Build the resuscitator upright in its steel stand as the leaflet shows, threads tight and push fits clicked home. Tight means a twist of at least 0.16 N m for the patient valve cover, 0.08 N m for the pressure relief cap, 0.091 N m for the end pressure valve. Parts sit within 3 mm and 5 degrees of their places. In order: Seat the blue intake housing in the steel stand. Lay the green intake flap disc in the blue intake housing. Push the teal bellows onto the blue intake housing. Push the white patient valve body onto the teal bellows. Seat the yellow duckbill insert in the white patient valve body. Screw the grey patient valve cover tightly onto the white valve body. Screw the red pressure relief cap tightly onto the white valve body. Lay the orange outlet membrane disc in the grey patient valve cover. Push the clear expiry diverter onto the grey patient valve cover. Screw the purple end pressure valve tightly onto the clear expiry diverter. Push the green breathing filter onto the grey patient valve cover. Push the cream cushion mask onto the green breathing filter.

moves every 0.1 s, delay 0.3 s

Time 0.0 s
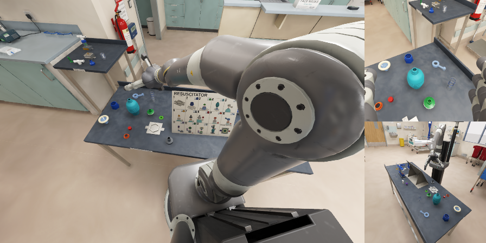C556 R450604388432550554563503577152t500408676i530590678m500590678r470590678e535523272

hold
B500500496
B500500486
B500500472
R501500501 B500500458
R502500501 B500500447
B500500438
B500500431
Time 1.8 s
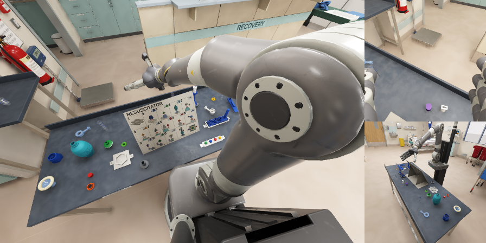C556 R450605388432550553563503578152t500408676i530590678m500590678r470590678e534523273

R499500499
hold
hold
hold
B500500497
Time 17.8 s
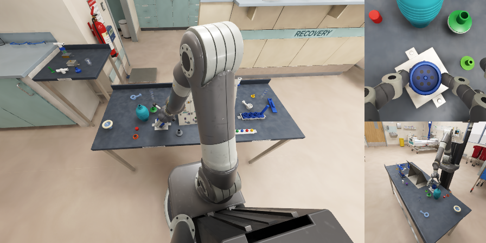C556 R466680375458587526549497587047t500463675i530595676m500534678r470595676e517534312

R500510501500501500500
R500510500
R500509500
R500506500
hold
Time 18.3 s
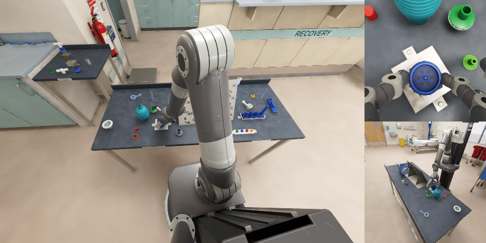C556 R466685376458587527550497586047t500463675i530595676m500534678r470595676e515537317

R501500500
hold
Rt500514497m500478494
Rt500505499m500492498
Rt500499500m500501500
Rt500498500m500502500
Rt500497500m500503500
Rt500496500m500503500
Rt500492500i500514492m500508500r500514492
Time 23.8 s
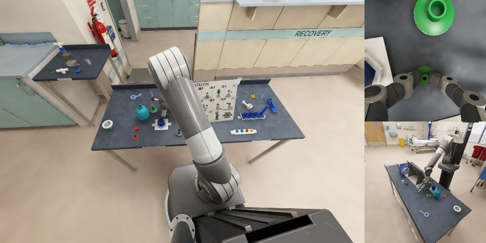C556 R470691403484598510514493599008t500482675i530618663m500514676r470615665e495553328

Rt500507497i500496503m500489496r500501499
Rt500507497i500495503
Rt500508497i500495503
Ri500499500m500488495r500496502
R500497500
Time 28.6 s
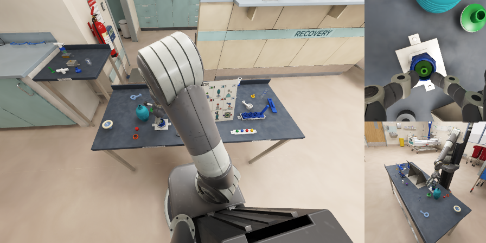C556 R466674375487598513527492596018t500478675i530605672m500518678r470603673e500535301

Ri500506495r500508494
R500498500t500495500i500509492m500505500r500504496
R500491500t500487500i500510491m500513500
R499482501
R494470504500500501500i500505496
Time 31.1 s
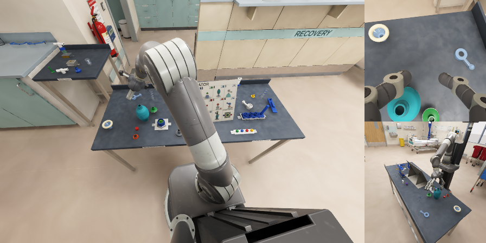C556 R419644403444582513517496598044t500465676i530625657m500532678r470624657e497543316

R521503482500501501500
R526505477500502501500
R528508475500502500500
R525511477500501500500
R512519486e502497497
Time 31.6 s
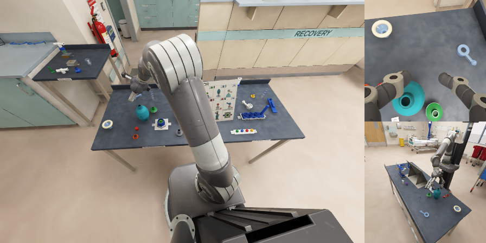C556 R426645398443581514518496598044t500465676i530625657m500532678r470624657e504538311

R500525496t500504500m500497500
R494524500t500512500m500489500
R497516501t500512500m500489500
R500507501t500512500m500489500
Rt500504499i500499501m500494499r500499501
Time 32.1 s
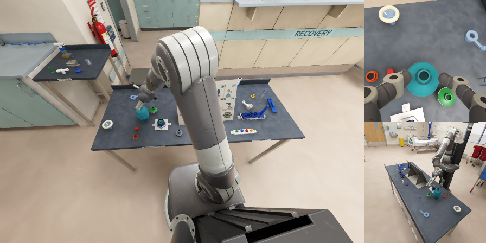C556 R433655390443581515519495598040t500467676i530625657m500531678r470624657e505537311

Rt500514494i500494505m500478491r500495504
Rt500526487i500493506m500460478r500493506
Rt500534482i500492506m500452469r500492506
Rt500532483i500492506m500453470r500492506
Rt500533483i500492506m500452470r500492506
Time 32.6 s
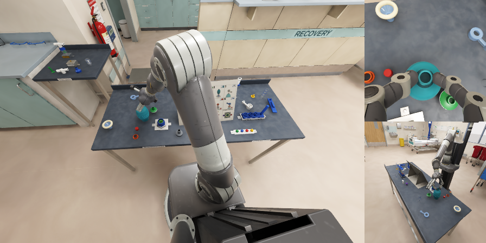C556 R432658390443581515519496598019t500478675i530622660m500520677r470621659e504538312

Ri500492505r500492505
Ri500492505r500492505
R500498499i500492505r500492505
Ri500492505r500492505
R500499500i500492505r500492504
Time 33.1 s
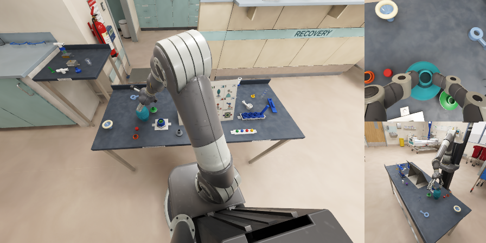C556 R432658390443581515519496598017t500479675i530609669m500519677r470609668e504538312

R500500500500501500500i500493503r500492504
R500500500
R500498500
R501496500i500498501r500498501
R502492498
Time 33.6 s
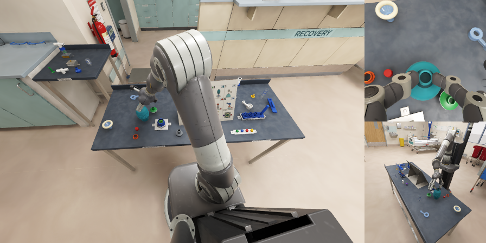C556 R432658390443581515520496598017t500479675i530597675m500519677r470597675e504538311

R505487496
R510481492
R517476487
R525474483
R532475481
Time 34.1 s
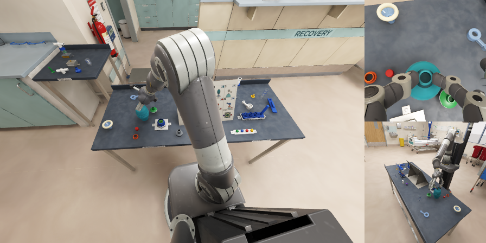C556 R434654389443581516520495598017t500479675i530595676m500519677r470595676e507535307

R537477480
R541480479500499500500
R544483479
R546487480
R546491482
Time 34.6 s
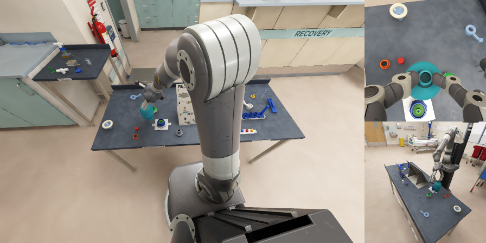C556 R448641380443581516521495598017t500479675i530595676m500519677r470595676e518528295

R546495484
R542499489
R536502496
R526503503
R516504507500500499500
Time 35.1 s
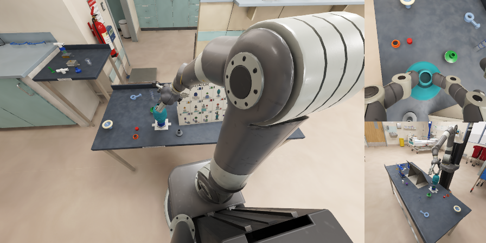C556 R475635369443580516520494598017t500479675i530595676m500519677r470595676e535523279

R508504508
R502502506
R500501504
R499500502
hold
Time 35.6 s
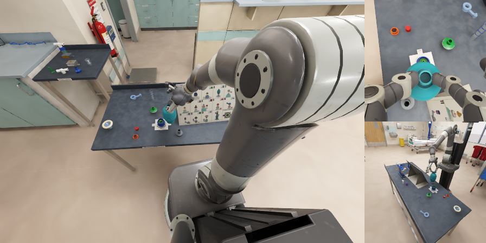C556 R485637371443581516520494598017t500479675i530595676m500519677r470595676e534523281

hold
hold
R499500500
R497501501
R493502502
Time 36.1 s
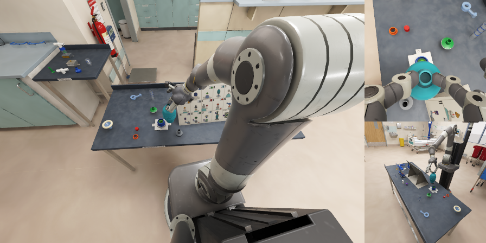C556 R484637372443581516520494598017t500479675i530595676m500519677r470595676e534523281

R488503503
R482504505
R478505505
R476506505500500501500
R477506505
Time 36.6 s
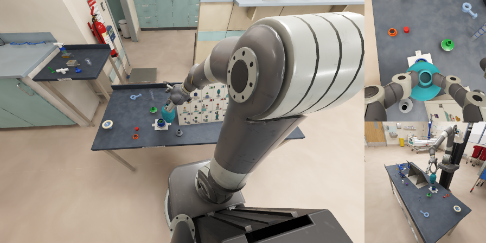C556 R480638373443581516520494598017t500479675i530595676m500519677r470595676e532524284

R481507504
R486507503
R491507501
R495508500
R498510500500500500500
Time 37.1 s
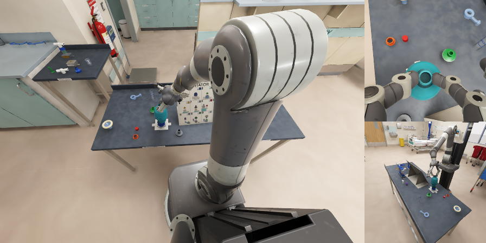C556 R468642376443581516520495598017t500479675i530595676m500519677r470595676e527525290

R500510500
R501508500
R501507500
R500505500
R500503500
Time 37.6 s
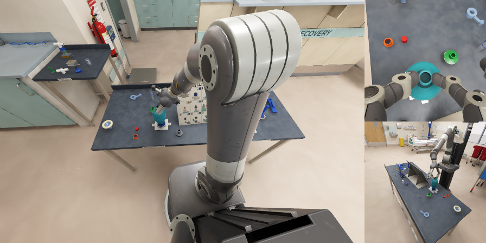C556 R466647376443581516520495598017t500479675i530595676m500519677r470595676e524526293

hold
hold
hold
R501506500
R501511500
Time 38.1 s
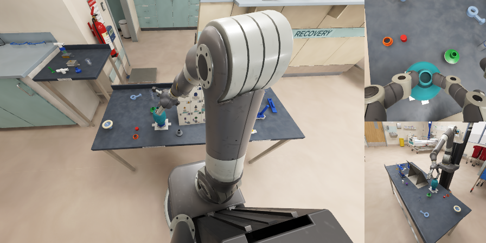C556 R466649376443580516520495598017t500479675i530595676m500519677r470595676e524526294

R501515500
R500518499
hold
hold
R500512500
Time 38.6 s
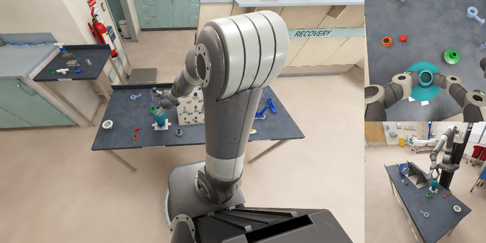C555 R466650377442579517520494598017t500480674i530595676m500520676r470595676e523527296

R500506500
R500501500
R500497500
R500499500
R500502500
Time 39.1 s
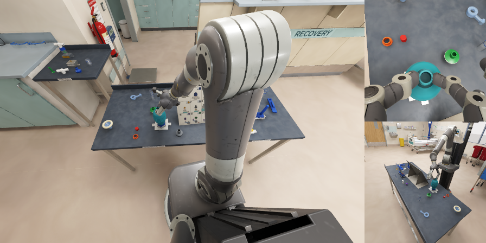C556 R466649376442580516520495598017t500479674i530595676m500520676r470595676e524526295

R500503500
hold
hold
Rt500517493m500473488
Rt500501500m500499500
Rt500499500m500501500
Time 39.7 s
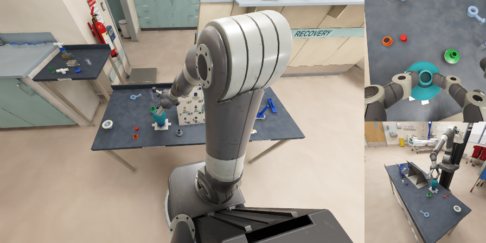C556 R466649376443580516520495598020t500478675i530595676m500521677r470595676e524527295

Rt500498500m500502500
Rt500497500m500502500
Rt500493500i500509496m500505500r500508496
Rt500491501i500517491m500506501r500517491
Rt500491501i500520488r500517490
Rt500495501i500519487r500516489
Rt500499500i500513490r500514489
Ri500508493m500501500r500511492
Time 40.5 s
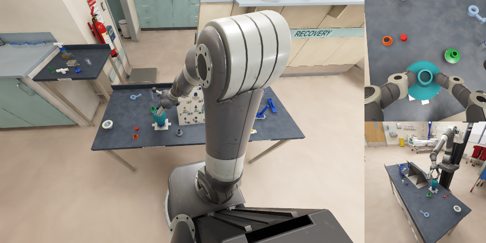C556 R466650376443581516520495598031t500472675i530603673m500526677r470603673e523527295

Rt500501500r500507495
Ri500505496
Ri500503497
Ri500503497
Ri500505496r500501499
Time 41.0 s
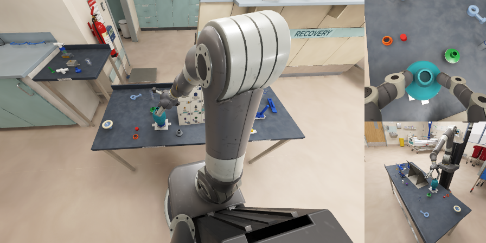C556 R466650376443581516520495598038t500468675i530620661m500529678r470625657e523527295

Ri500505496
R500501500
Ri500503497r500502498
hold
hold
R500491500r500503497
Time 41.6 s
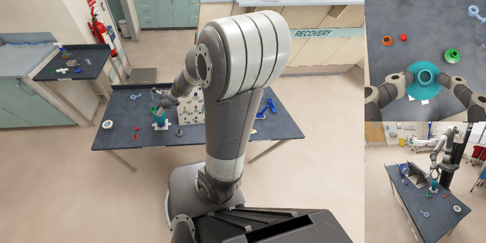C556 R466650376443581516520495598037t500469675i530624658m500529678r470623659e523527295

R501480500t500495500m500505500
R504471498t500489500m500511500
R507465496
R512458498499501499500m500507500
R518453501499502498500
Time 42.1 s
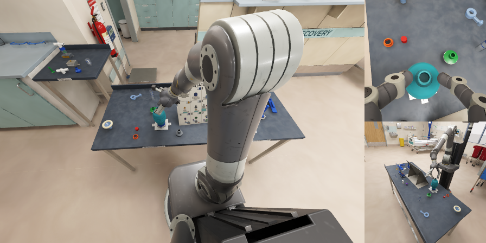C556 R467642376443580516520495598046t500465675i530625657m500534678r470623659e527525290

R525454508499503497500
R530457515499503497500
R534463522499503497500
R537468525498504497500
R540473527498505496500
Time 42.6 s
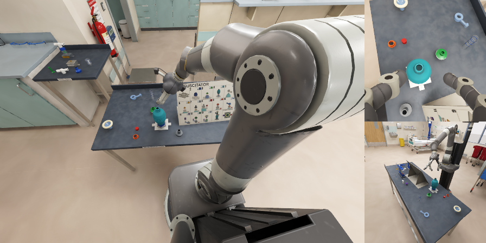C556 R478618379446582518524495597059t500458675i530625657m500540678r470623659e536523277

R541477527499505496500
R543482527499505496500
R545486527498505495500
R547489527498505495500
R547492525498506495500
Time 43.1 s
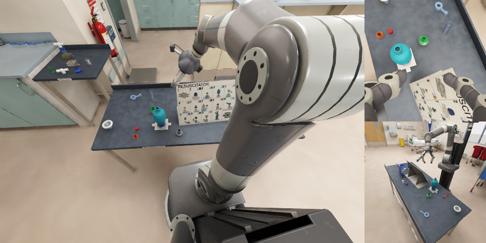C556 R501604393454586520532495594059t500458675i530625657m500540678r470623659e535523282

R549495522498506495500e494506523
R550497521498506495500e494507525
R550499520498506495500
R551501518498507495500
R552504516498507495500
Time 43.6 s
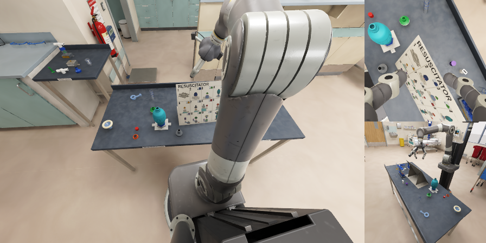C556 R527599406464591521542496591059t500458675i530625657m500540678r470623659e532526296

R552506514498506495500
R552508513498506495500
R553510511497507495500
R552512508497507495500
R551514507497507495500
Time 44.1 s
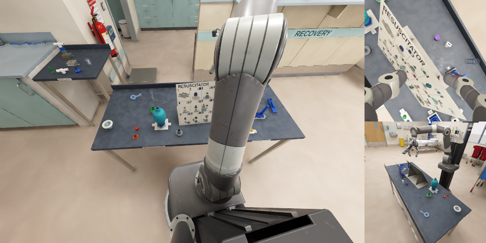C556 R556602415475595520552496585059t500458675i530625657m500540678r470623659e534532311

R551516505497507496500
R551518503497506496500
R551521502497506495500
R550523501497507495500e513518522
R548525500498506496500e514519521
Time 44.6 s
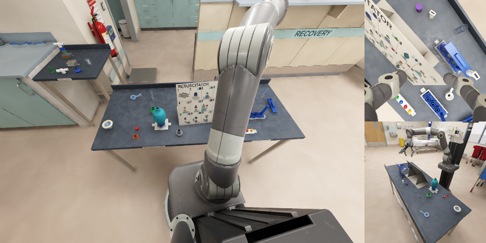C556 R585610418485598516562497578059t500458675i530625657m500540678r470623659e541540325

R546528499497506496500
R545530498497506496500
R543533498497505496500
R541536498498505496500
R538538498498505497500
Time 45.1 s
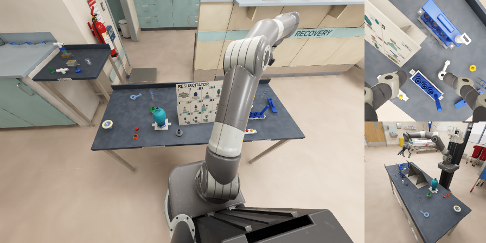C556 R612625418494599511571497570059t500458675i530625657m500540678r470623659e551551337

R534541498497505497500
R531544499497505497500
R527547501498504497500
R523549502499503497500
R518547504499503498500
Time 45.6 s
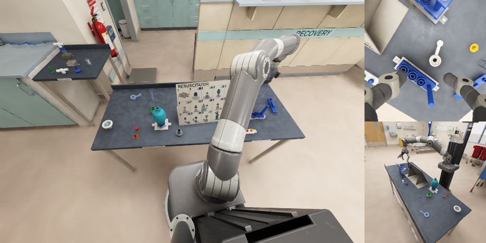C556 R633647417500600505577497564059t500458675i530625657m500540678r470623659e562565346

R513543505499503498500
R508535504
R504526503
R501514502
R500505501
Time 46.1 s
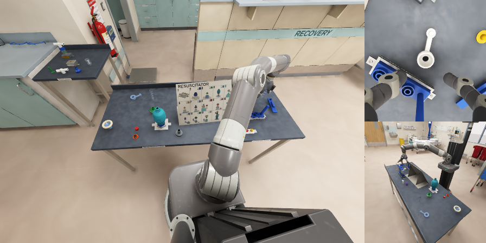C556 R642671419503600502580497560059t500458675i530625657m500540678r470623659e569580352

hold
hold
hold
hold
R500499501
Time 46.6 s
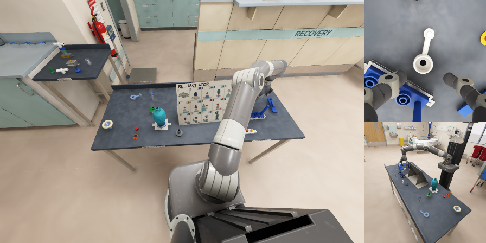C556 R643675419503600502580496560059t500458675i530625657m500540678r470623659e570582353

hold
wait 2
R499507500
R499516499e497508505
R499523499e497511506
R498526500t500504500m500496500r500502498e500511505
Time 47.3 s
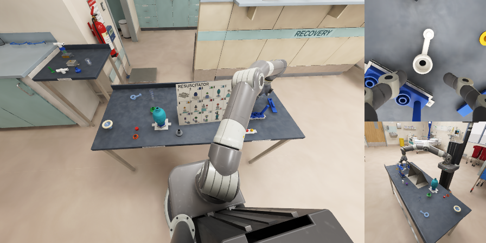C556 R643676420503600503580496560059t500458675i530625657m500540678r470623659e570583353

R499522499t500511500m500488500
R500515499t500511500m500488500
R500508500t500511500m500489500
Rt500504499i500499501m500494498
Rt500514496i500494505m500477492r500500499
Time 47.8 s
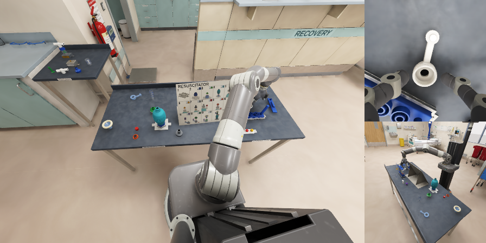C556 R642688419503600502580496560043t500465675i530625657m500531678r470622660e569588356

Rt500527490i500493506m500458480r500497503
Rt500534485i500492506m500450472r500494505
Rt500534485i500492506m500451473r500493505
R500498500t500536484i500492506m500450472r500493505
R500490500t500535485i500492505r500494504
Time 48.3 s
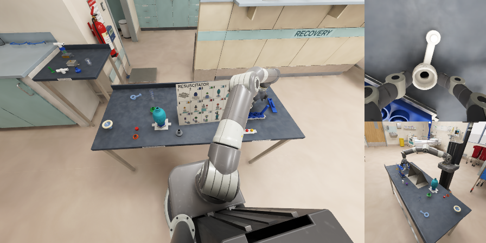C556 R642688419503600502580496560034t500469675i530618662m500527677r470618663e569588356

R499479499i500492505r500493504
R496467497500501500500i500492505r500493504
R493459496499502500500i500492505r500493504
R490452496499504500500i500492505r500493504
R487449497500506500500i500493503r500494503
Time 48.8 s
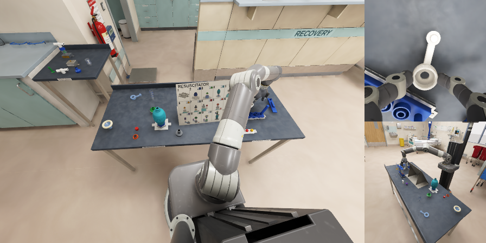C556 R642682419503600503580496559034t500470675i530607670m500527677r470607670e569586355

R484449498500508500500
R481449499499509500500i500497501r500497501
R477451500499509501500i500498501r500497501
R475452501499510501500r500496501
R472454502499511501500e479485493
